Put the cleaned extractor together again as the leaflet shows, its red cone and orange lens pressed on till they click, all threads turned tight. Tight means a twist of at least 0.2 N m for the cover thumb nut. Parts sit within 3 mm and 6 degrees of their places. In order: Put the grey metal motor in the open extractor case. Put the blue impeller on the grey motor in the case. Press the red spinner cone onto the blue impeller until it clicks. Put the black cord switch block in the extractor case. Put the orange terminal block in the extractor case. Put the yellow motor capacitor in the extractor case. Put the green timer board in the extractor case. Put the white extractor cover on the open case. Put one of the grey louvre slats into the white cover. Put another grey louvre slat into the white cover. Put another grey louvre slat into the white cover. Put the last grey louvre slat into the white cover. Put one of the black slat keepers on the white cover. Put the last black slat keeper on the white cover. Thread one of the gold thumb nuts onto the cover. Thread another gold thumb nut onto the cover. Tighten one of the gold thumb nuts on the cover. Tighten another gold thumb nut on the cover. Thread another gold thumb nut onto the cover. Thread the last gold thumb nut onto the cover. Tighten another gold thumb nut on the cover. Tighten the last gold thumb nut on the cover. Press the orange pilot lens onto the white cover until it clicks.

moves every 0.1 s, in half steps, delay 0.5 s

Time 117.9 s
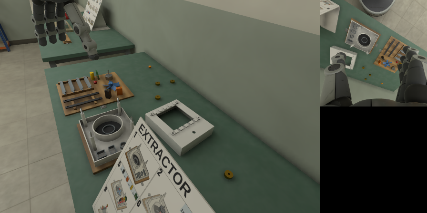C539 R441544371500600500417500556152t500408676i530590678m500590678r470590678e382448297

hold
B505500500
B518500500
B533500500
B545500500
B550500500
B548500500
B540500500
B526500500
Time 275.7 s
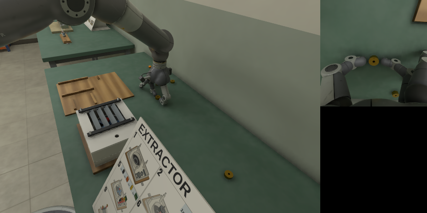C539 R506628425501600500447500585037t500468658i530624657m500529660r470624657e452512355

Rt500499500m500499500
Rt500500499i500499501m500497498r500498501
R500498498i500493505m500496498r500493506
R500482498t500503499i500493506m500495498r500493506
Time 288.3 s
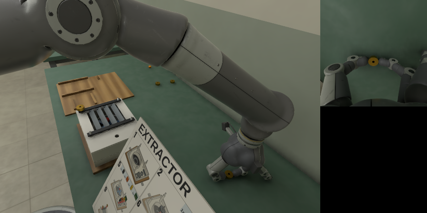C539 R563628323500600500598500520025t500474658i530625657m500522660r470622659e476514314

R498432500i500492506r500498501
R500410500t500503500i500492506
R500398500i500492505m500496499r500501499
R496394502500502500500i500493504
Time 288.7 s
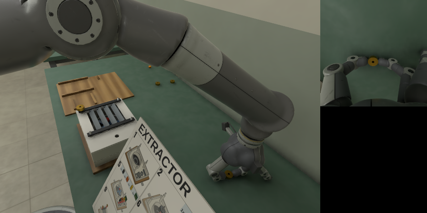C539 R563628323500600500598500520024t500474657i530623658m500521659r470620661e476514314

R485396505i500495503
R469404507
R441434510500502502500e448424517
R412464515e436416522
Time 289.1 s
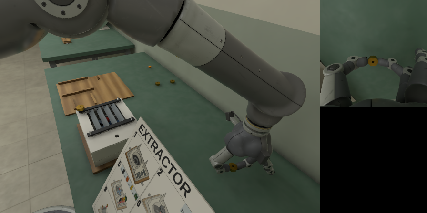C539 R563614323500600500598500520023t500474657i530613666m500521660r470611668e473505314

R398484518498504502500e430418515
R394492517e431426509
R394498517500504502500e431436507
R394498519500504502500
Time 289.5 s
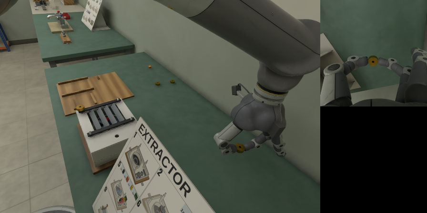C539 R560592323501600500598499520023t500474658i530607670m500521660r470609669e466491314

R392498519500504502500
R394498519500504502500
R394498519
R394498517500504502500
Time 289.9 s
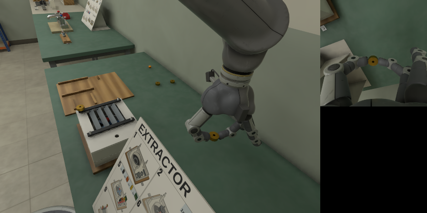C539 R542587326501600500599499517023t500474658i530606671m500521660r470609669e451473317

R394498517
R396498518500504502500
R396498520
R396498520498504502500
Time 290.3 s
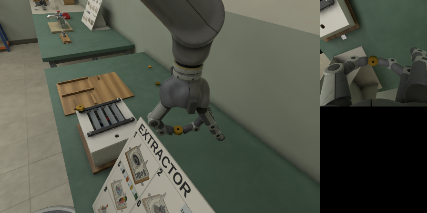C539 R516586331502600500599498514023t500474658i530606671m500521660r470609669e435460317

R394496517
R394498517500504502500
R398504518
R408514517500502502500
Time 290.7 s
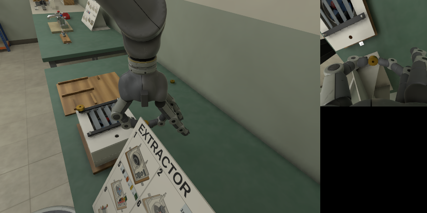C539 R495586334502600500599498512023t500474658i530606671m500521660r470609669e420452315

R430538513500502504500
R457556508500502502500i500499500m500495497
R480556504
R494542499
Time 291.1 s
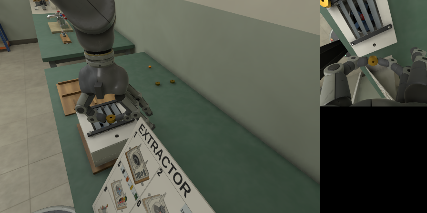C539 R469586339502600500600498508023t500474658i530606671m500521660r470609669e406446309

R500524498
R500512500
R500506500
hold
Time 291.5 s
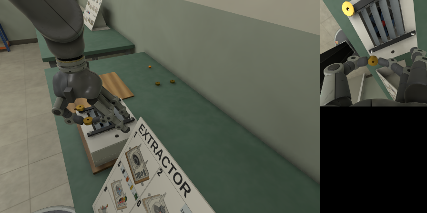C539 R453593342501600499600499506023t500474658i530606671m500521660r470609669e403445309

hold
R500500500
hold
hold
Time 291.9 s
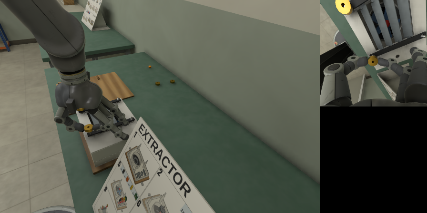C539 R453600342501600499600499506022t500474658i530605671m500520660r470609669e407447314

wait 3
R502498500502500502500
R502498500504500504500
R502500498
R502502498
R500506500
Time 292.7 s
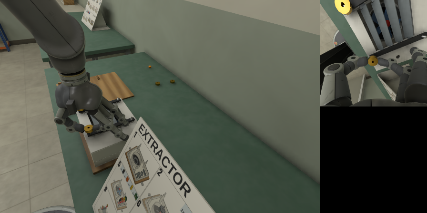C539 R452600342501600500600499506022t500474658i530605671m500520660r470609669e407448314

R500508502
R500510500
R500508500500502500500
R498506500500508500500
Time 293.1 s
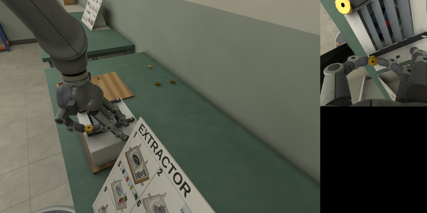C539 R453600342499600501600501506022t500474658i530605671m500520660r470609669e408448314

R500502500500520500500
R500500498500554500500
R500500498500588500500
R498500498500602500500
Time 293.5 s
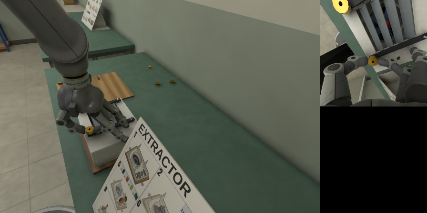C539 R453602342499600501600501506022t500474658i530605671m500520660r470609669e409448315

R500500498500604500500
R500500498500604500500
R498500498500604500500
R498500498500604500500
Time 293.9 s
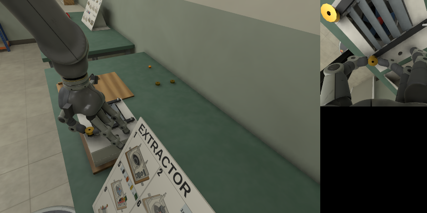C539 R453603342499600501599501485023t500474658i530605671m500520659r470609669e409449316

R498500498500604500500
R498500500498604500500
R498500500498604500500m500497499
R500500500500604500500
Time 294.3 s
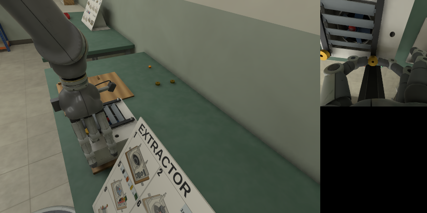C539 R453602341500600502550502414023t500474658i530605671m500520659r470609669e406449320

R500500500500604500500e472512541
R498500500500602500500
R498500502500594500500
R500500500500560500500
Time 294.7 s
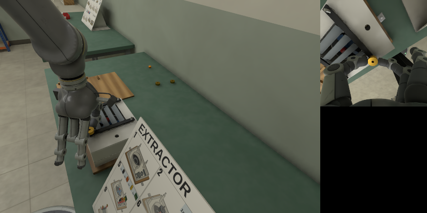C539 R452602341501600501473501404023t500474658i530605671m500520659r470609669e401450325

hold
R500500500500502500500
hold
Rm500497499r500504498
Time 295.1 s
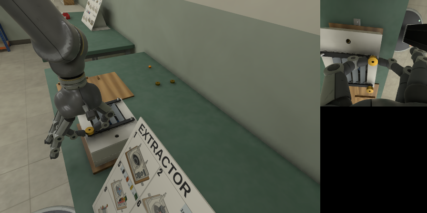C539 R452602342501600500417501444023t500474658i530605671m500520660r470609669e395452333

Rt500501500m500499500r500501499
R500498498t500499500m500501500r500499500
Rt500497500m500502500r500497502
R500494500t500496500m500503500r500496503
R500480500t500495500m500504499
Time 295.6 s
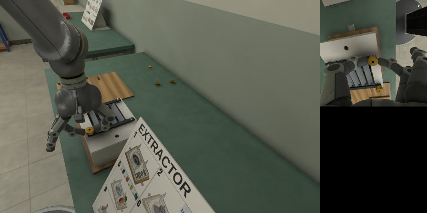C539 R452603342501600500405501468023t500474658i530605671m500520660r470609669e393454336

R500464500t500498500i500510494m500505500r500508494
R498458498i500514491r500511492e468488475
R500462500i500515489r500514489e465492484
R500476502i500511492r500510491
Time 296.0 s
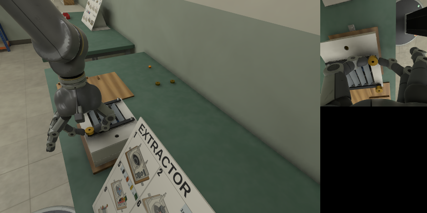C539 R452602342501600500405501468025t500473659i530605671m500522660r470609669e393454336

Ri500507494m500501500r500507494
Rt500501499i500504497
Rr500503498
R500500500t500501500i500504496
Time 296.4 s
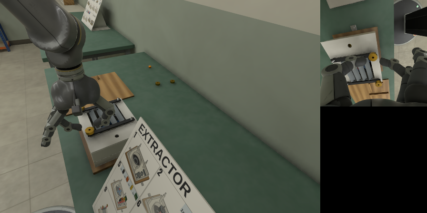C539 R452596341501600500405501468033t500469658i530612666m500526660r470613667e388451331

Rt500493508i500504496m500508507
Rt500474518i500503497m500527517
Rt500451520i500503497m500549519
Rt500449512m500553511
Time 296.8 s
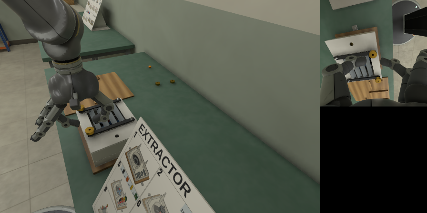C539 R452593342501600500405501468034t500470658i530622659m500527660r470624658e386450330

Rm500537502
Rt500482498m500518498
Rt500489497
hold
